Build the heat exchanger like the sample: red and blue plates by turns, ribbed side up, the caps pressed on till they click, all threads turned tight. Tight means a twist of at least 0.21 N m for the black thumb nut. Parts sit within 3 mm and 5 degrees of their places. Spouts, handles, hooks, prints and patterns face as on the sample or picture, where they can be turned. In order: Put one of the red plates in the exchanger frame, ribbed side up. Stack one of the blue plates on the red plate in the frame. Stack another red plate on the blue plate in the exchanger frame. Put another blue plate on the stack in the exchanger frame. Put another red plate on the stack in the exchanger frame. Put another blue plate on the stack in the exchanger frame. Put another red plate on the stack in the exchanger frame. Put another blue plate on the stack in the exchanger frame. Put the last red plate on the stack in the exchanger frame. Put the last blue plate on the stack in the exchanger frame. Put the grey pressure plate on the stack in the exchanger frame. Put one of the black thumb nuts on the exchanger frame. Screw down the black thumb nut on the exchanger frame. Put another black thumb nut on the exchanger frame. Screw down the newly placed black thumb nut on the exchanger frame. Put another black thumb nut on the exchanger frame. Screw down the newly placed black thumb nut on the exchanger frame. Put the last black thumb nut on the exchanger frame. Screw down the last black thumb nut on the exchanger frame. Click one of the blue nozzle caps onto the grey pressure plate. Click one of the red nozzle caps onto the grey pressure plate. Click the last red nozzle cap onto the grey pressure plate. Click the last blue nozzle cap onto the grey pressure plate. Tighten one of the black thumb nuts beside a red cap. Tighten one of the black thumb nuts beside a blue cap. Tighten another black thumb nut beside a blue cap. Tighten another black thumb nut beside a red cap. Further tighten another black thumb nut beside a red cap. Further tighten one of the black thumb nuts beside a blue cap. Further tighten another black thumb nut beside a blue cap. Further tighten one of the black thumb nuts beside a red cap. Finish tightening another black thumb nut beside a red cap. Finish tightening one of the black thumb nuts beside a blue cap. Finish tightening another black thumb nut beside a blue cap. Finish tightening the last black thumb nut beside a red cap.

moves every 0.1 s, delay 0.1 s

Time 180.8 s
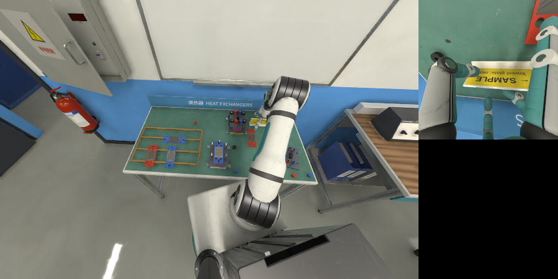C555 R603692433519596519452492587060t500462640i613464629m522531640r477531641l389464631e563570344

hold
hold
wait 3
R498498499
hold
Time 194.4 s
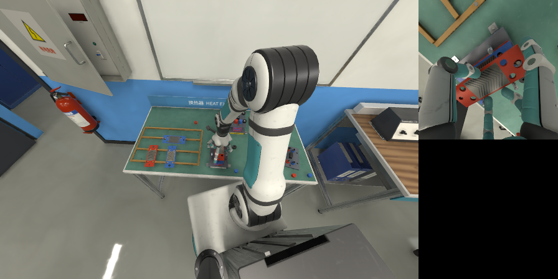C555 R518681363500600500600499494054t500464638i590471645m520529638r480529639l405469643e530534307

R501511499
R501514499
R501515499m501488496r499488496
R501514499
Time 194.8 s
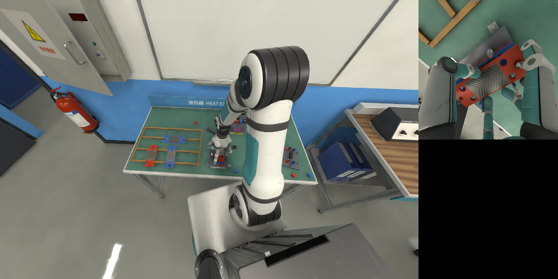C555 R518686363501600500600499494054t500464638i590471645m520528638r480528638l405469643e529536311

R501510499
R500505499
R500502499
R501501499t500512493m501491497r499491497l496499497
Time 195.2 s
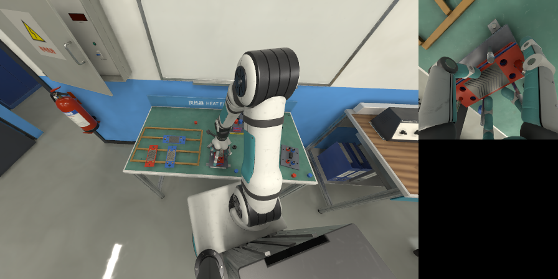C555 R518691363500600500600500494054t500464638i590471645m520529638r480529638l405469643e528538315

Rt500504498m501497499r500497499l499499499
Rt500500501m500500501r500500501l499500500
Rt500499501m501501501r499501501
Rt500499501m501501502r499501502
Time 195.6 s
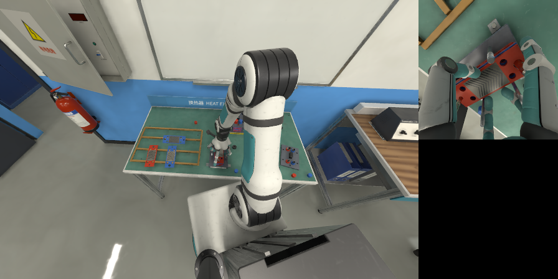C555 R518691363500600500600500494054t500464639i590471645m520529639r481529639l407470644e528539316

Rt500498502m502501502r498501502
Rt500498503i504499498m502502503r497502503l496499498
Rm502502503r497502503l497499498
Rm502501502
Rt500496502
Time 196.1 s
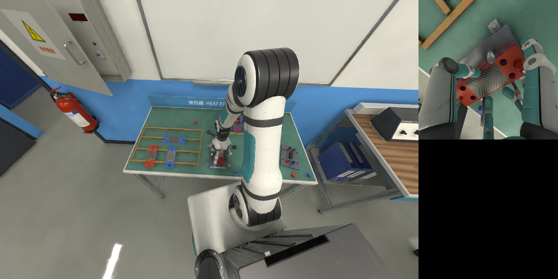C555 R518691363500600500600500494059t500464640i592470644m521531642r479532642l403469642e528538315

hold
R500501499t500495502r499499500
Rt500494502
Rr499498500
Rm501499500
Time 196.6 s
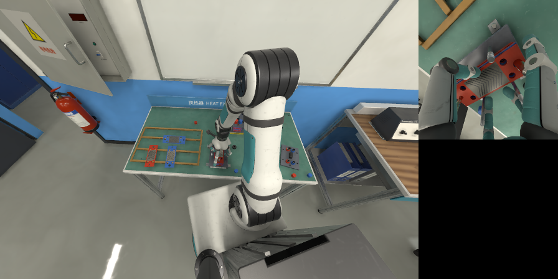C555 R518691363500600500600500494062t500462641i593470643m522532643r478532643l405469643e528538315

R501498499t500501499i520493486m502500498r499499498l485495488
R501492499t500504498i519494486m501500500r499499500l483494486
R500484499t500508497i512496491m499497499r501497499l486495489
R499470499t500510496i497501502m496494498r503494498l495498496
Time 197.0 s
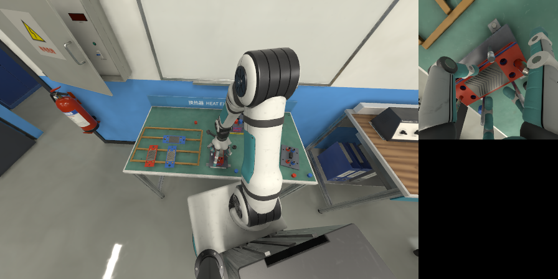C555 R518690363500600500600500494063t500460641i607465634m523532642r478532642l397467638e528538314

R497460500l502500501
R485467499i494502505l506502504
R470482498500499500500t500493502i506498495m503503499r497503499l495498495
R453493499500498500500t500492503r497504500l492497493
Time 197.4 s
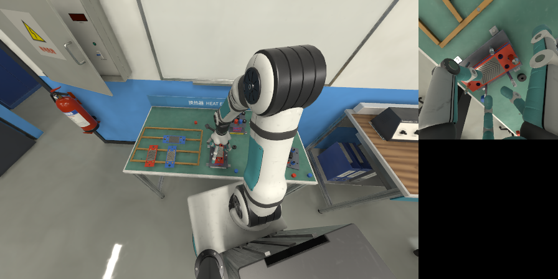C555 R515676363500600500600500494048t500470637i604466636m519527640r481527640l395466636e530533303

R440498498500498500500i508497493m503504500
R434500497500498501500
R433499497499498501500
R433499497500498501500
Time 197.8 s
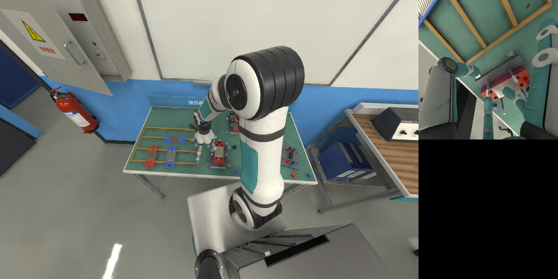C555 R491675362501600501600499497060t500462640i612463630m522530640r478531640l388463630e521534304

R433500497500498501500
R433500497500498501500
R435501497500498501500
R443511498500498501500
